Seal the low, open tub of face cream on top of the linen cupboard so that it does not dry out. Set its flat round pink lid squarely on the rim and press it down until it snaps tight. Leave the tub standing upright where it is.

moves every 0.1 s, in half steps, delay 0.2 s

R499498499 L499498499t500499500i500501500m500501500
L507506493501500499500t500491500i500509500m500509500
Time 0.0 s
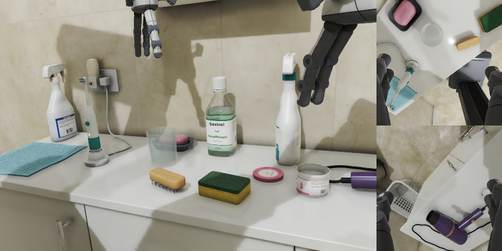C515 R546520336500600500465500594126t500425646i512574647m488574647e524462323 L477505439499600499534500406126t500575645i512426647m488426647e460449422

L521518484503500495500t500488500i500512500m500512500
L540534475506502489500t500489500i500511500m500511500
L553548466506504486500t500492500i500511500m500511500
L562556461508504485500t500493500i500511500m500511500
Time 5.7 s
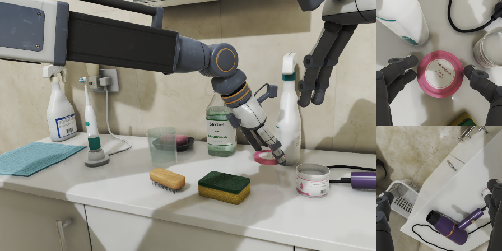C515 R546521336500600499465500594126t500425646i512574647m488574647e525462324 L542558413547586519525508403065t500544646i512464646m488459647e491499389

L527478416500504500500
L522490432
L514494453500502500500
L506496476
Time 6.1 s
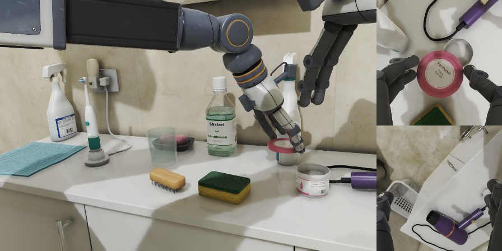C515 R546521336500600499465500594126t500425646i512574647m488574647e525462324 L548551396547586518522508403064t500543646i512465646m488459647e496494377

L500498492
L499498499
hold
L501498501
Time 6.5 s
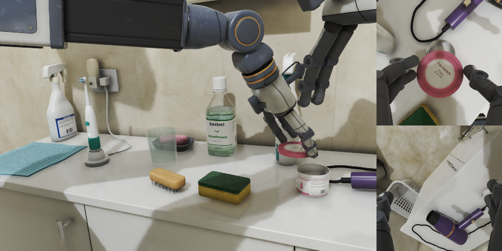C515 R546521336500600499465500594126t500425646i512574647m488574647e525462324 L549551392547586518522508403064t500543646i512465646m488459647e496494374

L518510505
L535524509
L542532511
L536534510
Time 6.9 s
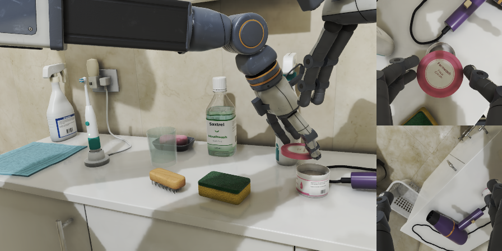C515 R546521336500600500465500594126t500425646i512574647m488574647e525462324 L553554393547586518522508403064t500543646i512465646m488459647e501496375

L521530505
L506524500
L499518499
L497514500
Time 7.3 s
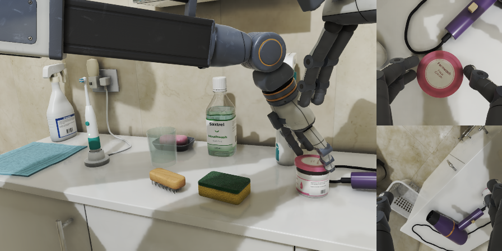C515 R546521336500600500465500594126t500425646i512574647m488574647e525462324 L558561395547586518522508403064t500543646i512465646m488459647e506502377

L497508500
hold
hold
Lt500498500m500503500
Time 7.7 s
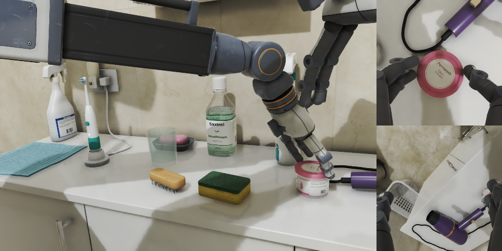C515 R546521336500600500465500594126t500425646i512574647m488574647e525462324 L558563395547586517522508403064t500543646i512465646m488459647e506504377

Lt500501500m500501500
Lt500502500i500498500m500498500
Lt500503500i500497500m500497500
Lt500504500i500495500m500496500
hold
Lt500501500i500492500
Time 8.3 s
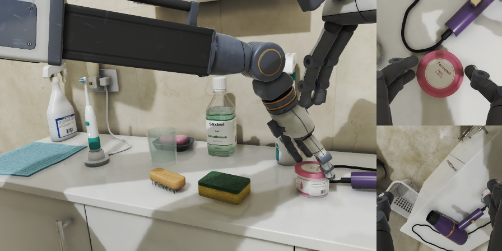C515 R546521336500600499465500594126t500425646i512574647m488574647e525462324 L558563395547586517522508403071t500547646i512461646m488456647e506504377

Lt500499500
L500490500
L499478499
L499476499501500499500
L497482497506500500500
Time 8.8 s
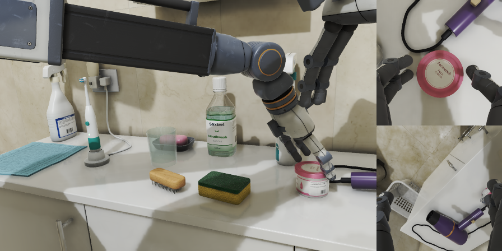C515 R546521336500600500465500594126t500425646i512574647m488574647e525462324 L558562395547586518522508403075t500547646i512455646m488455647e506503377

hold
hold
hold
Lt500492500i500509501m500508500
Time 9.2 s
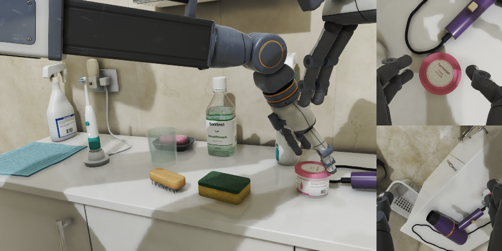C515 R546521336500600500465500594126t500425646i512574647m488574647e525462324 L558560394547586520521510403075t500547646i512455646m488455647e506501376

Lt500488500i500512501m500512500
Lt500489500i500512500m500512500
Lt500497500i500502500m500502500
Lt500496499i500504499m500504499
L499496499t500496500i500504500m500504500
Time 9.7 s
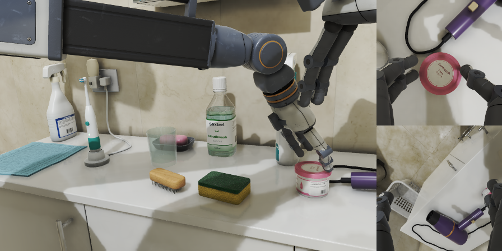C515 R546521336500600500465500594126t500425646i512574647m488574647e525462324 L558560394547586520521510403053t500536646i512466647m488466647e506502376

Lt500497500i500502500m500502500
Lt500496500i500503500m500503500
Lt500498500i500501500m500501500
Lt500496499i500504499m500504499
L497502500t500496500i500505500m500505500
L497512500i500503500m500502500
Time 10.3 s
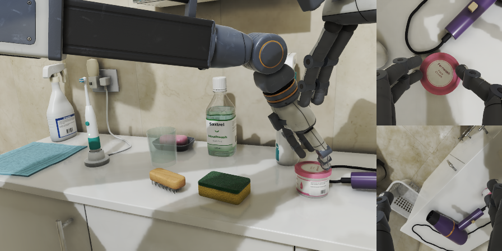C515 R546521336500600500465500594126t500425646i512574647m488574647e525462324 L558560394547586520522510403045t500531646i512469647m488469647e506501376

L499518499i500502500m500502500
L499520499t500498500i500502500m500502500
L497530500t500497500i500503500m500504500
L497538500
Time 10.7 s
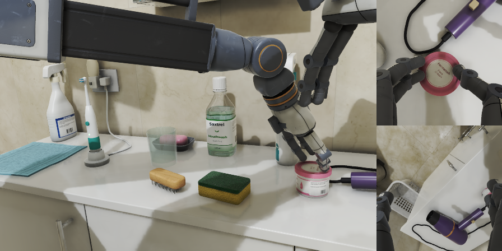C515 R546520336500600500465500594126t500425646i512574647m488574647e525462324 L558561394548586520522510403038t500527645i512473646m488471646e506503376

L497542503
L497542503t500498500
hold
hold
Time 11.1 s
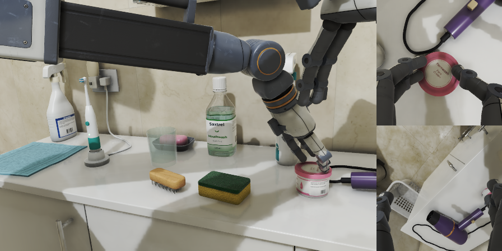C515 R546520335500600500465500594126t500425646i512574647m488574647e525462324 L558562394549585520522510403036t500526644i512475646m488470646e506504375

hold
L497518503
L496496504
L492468500t500507502i500492501m500497501
L483440493t500522502i500478501m500481501
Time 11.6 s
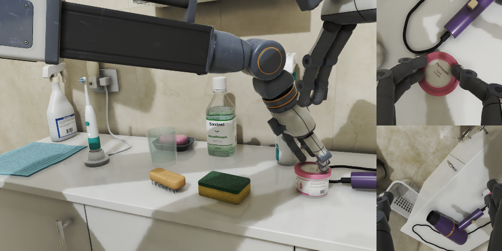C515 R546521336500600500465500594126t500425646i512574647m488574647e525462324 L558561394547586520522511403035t500525645i512475646m488472646e506503375

L467422484t500532501i500469500m500470500
L457420482t500527499i500474499m500475499
L461434484
L472452487t500506499
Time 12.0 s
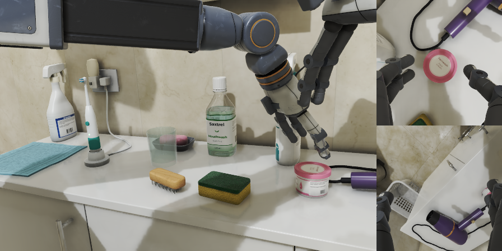C515 R546520336500600500465500594126t500425646i512574647m488574647e525462324 L552547392547586520522510403088t500553647i512448647m488448647e500491373

L486474494
Lm500499500
hold
hold
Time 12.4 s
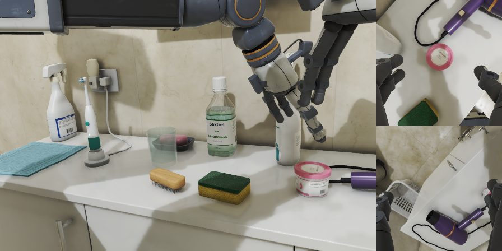C515 R546520336500600500465500594126t500425646i512574647m488574647e525462324 L549541390547586520521510403099t500559646i512442647m488443646e496486372

hold
hold
hold
hold
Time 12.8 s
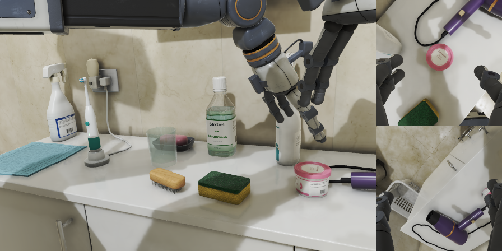C515 R546520336500600500465500594126t500425646i512574647m488574647e525462324 L549541390547586520521510403100t500559646i512442647m488442646e496486372

hold
hold
hold
hold
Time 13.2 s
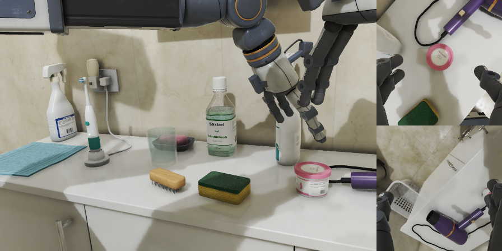C515 R546521336500600500465500594126t500425646i512574647m488574647e525462324 L549541390547586520521510403100t500559646i512442647m488442646e496486372

done
